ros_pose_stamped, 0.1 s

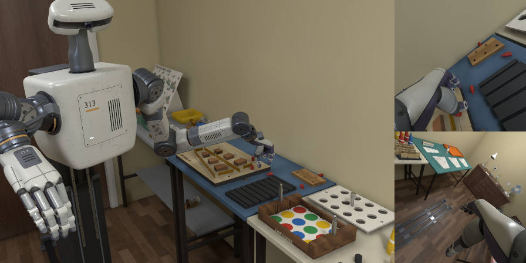R 445 -368 369, 0 0 -100, 100 0 0, 96, tips 15 -12 123, 21 106 124, 4 106 125, -13 107 122, -28 104 102. L 290 646 55, 0 2 -100, -35 -94 -2, 20, tips 15 -23 124, 15 -71 125, 6 -43 74, -10 -40 66, -22 -39 59. Base. Camera 1075 -665 751, -62 71 -34, 76 65 -5
right_pose: {position: {x: 0.4446, y: -0.3680, z: 0.3689}, orientation: {x: 0.707, y: 0.707, z: 0.000, w: 0.000}}
right_gripper: {position: 0.0960}
right_thumb: {thumb_x: 0.0149, thumb_y: -0.0120, thumb_z: 0.1231}
right_index: {index_x: 0.0211, index_y: 0.1056, index_z: 0.1242}
right_middle: {middle_x: 0.0039, middle_y: 0.1063, middle_z: 0.1253}
right_ring: {ring_x: -0.0125, ring_y: 0.1067, ring_z: 0.1216}
right_little: {little_x: -0.0281, little_y: 0.1044, little_z: 0.1022}
left_pose: {position: {x: 0.2902, y: 0.6460, z: 0.0555}, orientation: {x: -0.984, y: 0.179, z: 0.000, w: 0.008}}
left_gripper: {position: 0.0199}
left_thumb: {thumb_x: 0.0154, thumb_y: -0.0225, thumb_z: 0.1243}
left_index: {index_x: 0.0152, index_y: -0.0714, index_z: 0.1250}
left_middle: {middle_x: 0.0061, middle_y: -0.0434, middle_z: 0.0742}
left_ring: {ring_x: -0.0100, ring_y: -0.0401, ring_z: 0.0659}
left_little: {little_x: -0.0216, little_y: -0.0390, little_z: 0.0592}
base: {forward: 0.0000, left: 0.0000, turn_left: 0.000}

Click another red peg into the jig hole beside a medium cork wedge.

right_pose: {position: {x: 0.4445, y: -0.3683, z: 0.3688}, orientation: {x: 0.707, y: 0.707, z: 0.000, w: 0.000}}
left_pose: {position: {x: 0.3080, y: 0.6515, z: 0.0458}, orientation: {x: -0.964, y: 0.268, z: -0.003, w: 0.000}}
left_gripper: {position: 0.0195}
left_thumb: {thumb_x: 0.0155, thumb_y: -0.0225, thumb_z: 0.1243}
left_index: {index_x: 0.0152, index_y: -0.0715, index_z: 0.1250}
left_middle: {middle_x: 0.0060, middle_y: -0.0440, middle_z: 0.0741}
left_ring: {ring_x: -0.0101, ring_y: -0.0400, ring_z: 0.0659}
left_little: {little_x: -0.0214, little_y: -0.0390, little_z: 0.0588}
